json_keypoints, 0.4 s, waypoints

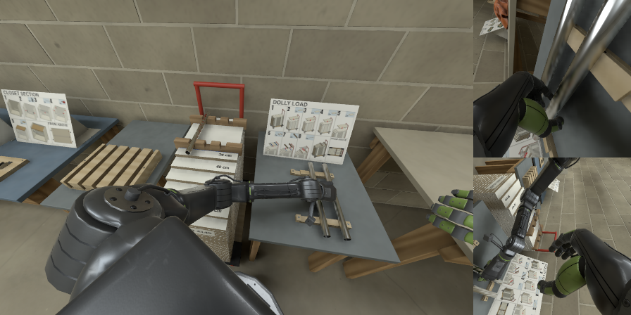R 384 -165 384, 64 45 -63, -44 88 18, 57, tips 15 11 124, 21 83 125, 3 82 126, -12 82 122, -28 84 110. L 591 7 28, 51 30 -81, -51 86 0, 20, tips 15 -22 124, 15 -71 125, 6 -43 74, -10 -40 66, -21 -39 59. Base. Head 39 46. Camera 85 49 635, 54 44 -72, 63 -78 0
{"right": {"points": [307.7, -218.7, 459.9, 401.1, -198.7, 377.8, 366.9, -131.4, 391.2], "thumb": [15.5, 10.7, 124.3], "index": [21.3, 82.6, 125.4], "middle": [3.4, 82.0, 125.8], "ring": [-12.4, 82.4, 121.8], "little": [-27.6, 84.4, 109.5]}, "left": {"points": [530.4, -29.5, 124.7, 580.9, 23.9, 27.7, 601.5, -10.9, 27.7], "thumb": [15.2, -21.8, 123.8], "index": [15.3, -71.0, 125.1], "middle": [6.2, -43.3, 73.8], "ring": [-10.1, -40.4, 65.6], "little": [-21.5, -39.4, 59.2]}, "base": [0.0, 0.0, 0.000], "head": [0.680, 0.799]}

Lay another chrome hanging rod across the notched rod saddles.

{"right": {"points": [307.5, -217.9, 460.3, 401.1, -198.9, 378.1, 366.9, -131.2, 390.8], "thumb": [15.6, 10.2, 124.5], "middle": [3.4, 82.2, 125.8], "ring": [-12.3, 82.6, 121.8], "little": [-27.1, 83.8, 109.5]}, "left": {"points": [530.7, -29.4, 123.9, 580.4, 24.5, 26.6, 602.0, -11.5, 26.7], "thumb": [15.2, -21.0, 124.6], "index": [15.3, -72.8, 126.0], "middle": [6.5, -43.4, 74.8], "ring": [-9.8, -40.4, 66.5], "little": [-21.1, -38.8, 59.5]}, "base": [-0.1, 0.1, 0.001], "head": [0.673, 0.799]}
